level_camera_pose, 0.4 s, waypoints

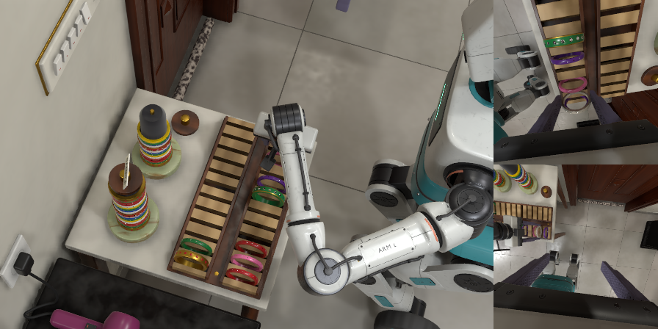R 284 1134 1013, 0 100 0, 33 0 94, 128. L 173 1455 801, 8 95 31, -95 -2 31, 70. Base. Camera 1531, 5 89 46, 100 -6 0
R571783503500600500533500594128 L543864450508595531405498531070 B500500500

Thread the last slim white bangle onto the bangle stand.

L533849452490599513411486544061 B499500500
